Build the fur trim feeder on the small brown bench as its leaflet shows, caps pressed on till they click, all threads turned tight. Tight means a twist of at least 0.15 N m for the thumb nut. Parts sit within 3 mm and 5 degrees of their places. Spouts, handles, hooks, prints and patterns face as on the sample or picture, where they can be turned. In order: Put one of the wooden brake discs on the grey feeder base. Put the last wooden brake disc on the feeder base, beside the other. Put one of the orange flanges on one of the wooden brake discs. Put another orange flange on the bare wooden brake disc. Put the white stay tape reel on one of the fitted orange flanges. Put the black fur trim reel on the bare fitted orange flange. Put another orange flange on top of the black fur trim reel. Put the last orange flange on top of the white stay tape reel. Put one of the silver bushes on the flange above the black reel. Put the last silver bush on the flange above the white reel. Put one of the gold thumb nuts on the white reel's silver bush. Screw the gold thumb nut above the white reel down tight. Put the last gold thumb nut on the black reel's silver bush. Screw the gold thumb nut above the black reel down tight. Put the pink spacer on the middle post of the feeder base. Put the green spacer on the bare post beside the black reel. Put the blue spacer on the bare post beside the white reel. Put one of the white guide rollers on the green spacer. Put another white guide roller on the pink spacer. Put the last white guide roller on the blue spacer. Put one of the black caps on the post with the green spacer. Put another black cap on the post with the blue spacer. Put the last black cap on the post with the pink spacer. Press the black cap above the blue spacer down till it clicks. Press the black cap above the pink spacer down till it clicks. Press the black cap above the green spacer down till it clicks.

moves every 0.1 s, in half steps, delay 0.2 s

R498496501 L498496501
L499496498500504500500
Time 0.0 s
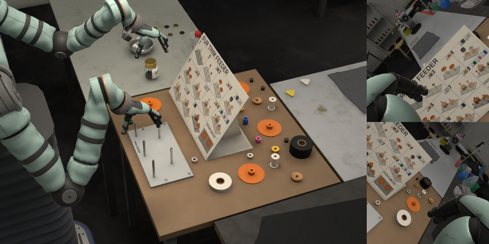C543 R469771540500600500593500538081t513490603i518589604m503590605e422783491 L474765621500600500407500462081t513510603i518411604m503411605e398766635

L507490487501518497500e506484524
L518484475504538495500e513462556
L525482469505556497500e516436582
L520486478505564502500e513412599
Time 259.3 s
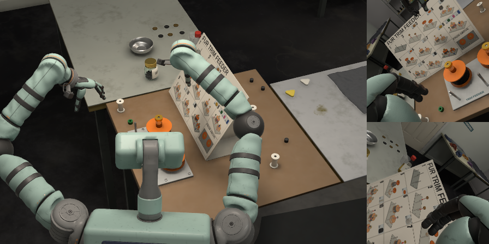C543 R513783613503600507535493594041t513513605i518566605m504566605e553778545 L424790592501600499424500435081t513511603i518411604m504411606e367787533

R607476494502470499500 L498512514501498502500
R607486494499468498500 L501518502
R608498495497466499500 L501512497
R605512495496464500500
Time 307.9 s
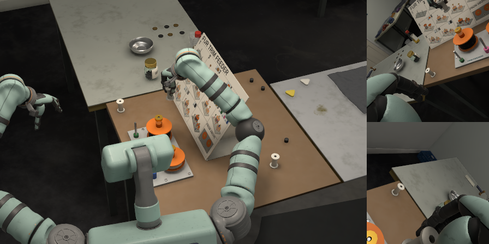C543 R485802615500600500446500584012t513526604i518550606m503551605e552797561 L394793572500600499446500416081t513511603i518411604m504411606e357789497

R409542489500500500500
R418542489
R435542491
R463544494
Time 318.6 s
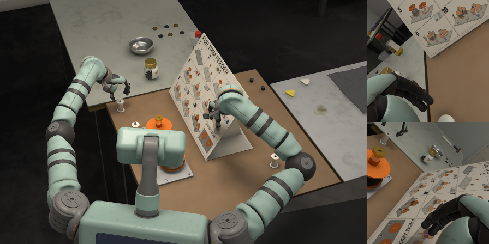C543 R527814591500600500475500597041t513512604i517566606m503566605e587802529 L440838652500600500427500431047t513490605i518431606m504431605e401809569

hold
hold
hold
L501496493
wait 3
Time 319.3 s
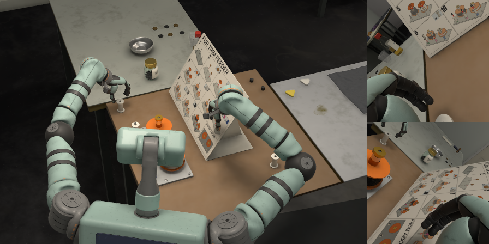C543 R527814591500600500475500597041t513512604i517566606m503566605e587802529 L440838652500600500427500431047t513490605i518431606m504431605e400809569

L498510496
L498524496
L498530496
L498530496
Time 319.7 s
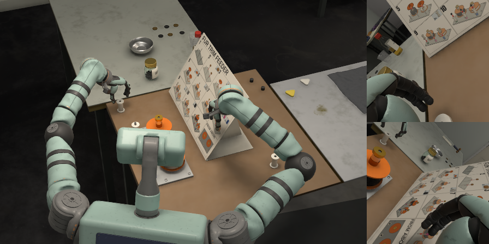C543 R527814591500600500475500597041t513512604i517566606m503566605e587802529 L440839652500600500427500431047t513490605i518431606m504431605e400810569

L500522496
L500512496
L500504496
hold
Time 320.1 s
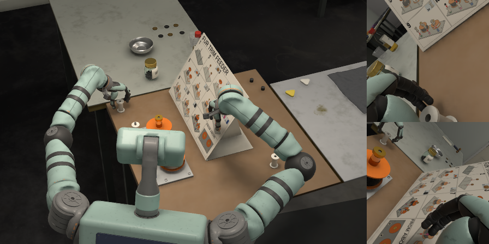C543 R527814591500600500475500597041t513512604i517566606m503566605e587802529 L440846652500600500427500431047t513490605i518431606m504431605e399814569

hold
hold
Lt500495500i500505500m500506500
Lt500489500i500511500m500511500
Lt500488500i500512500m500512500
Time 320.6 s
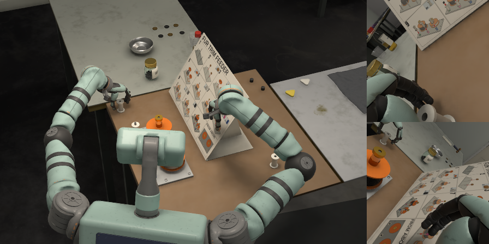C543 R527814591500600500475500597041t513512604i517566606m503566605e587802529 L440847652500600500427500431047t513490605i518431606m504431605e399814568

Lt500489500i500513500m500512500
Lt500489500i500513500m500512500
Lt500490500i500507500m500505500
Lt500496500i500505500m500505500
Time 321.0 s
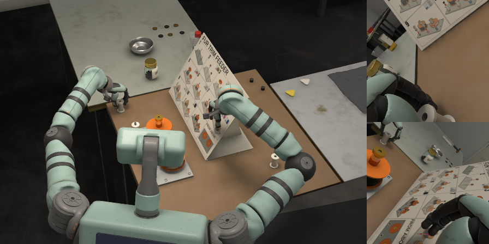C543 R527814591500600500475500597041t513512604i517566606m503566605e587802529 L440847652500600500427500431020t513477605i518445606m504445606e399814568

Lt501496498i500504498m500501499
Lt501492497i499508497m500503498
Lt501487495i499509496m500504497
L500484496m500503498
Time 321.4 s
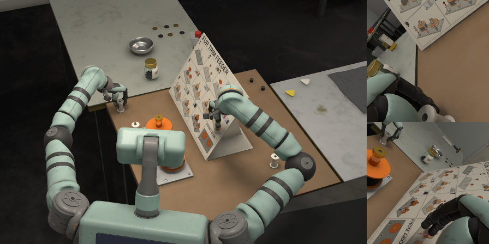C543 R527814591500600500475500597041t513512604i517566606m503566605e587802529 L440847652500600500427500431013t513475605i518449606m504449606e399814568

L500464496t501487496i500509497m500504499
L502448487e507472501
L508442476500502500500
L513442455500504500500
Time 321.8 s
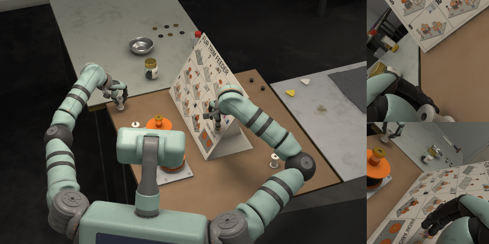C543 R527814591500600500475500597041t513512604i517566606m503566605e587802529 L440841651500600500427500431012t512474604i518450605m503449605e398811568

L522444430500504500500
L529446413500506500500
L534450405500506500500
L538454404499508498500
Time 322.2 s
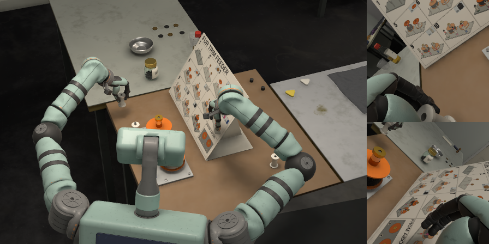C543 R527814591500600500475500597041t513512604i517566606m503566605e587802529 L445829638500600501425500434012t512474604i519450605m503449605e388806564

L539456403497510499500
L542460404497514499500e485474488
L544462403497516499500
L543466401498516501500
